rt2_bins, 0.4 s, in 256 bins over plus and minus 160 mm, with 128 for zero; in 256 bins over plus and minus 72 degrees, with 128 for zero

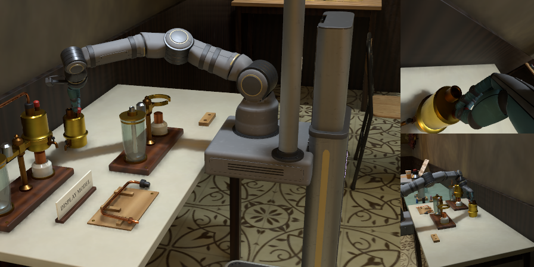R 631 88 134, 2 1 -100, 46 -89 0, 2, tips 14 32 103, 20 41 104, 5 52 104. Base. Camera -230 1491 733, 28 -87 -40, -96 -29 -3

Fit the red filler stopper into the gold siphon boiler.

0 128 128 128 128 128 128 237 129 122 130 129 131 129 128 133 129 128 128 128
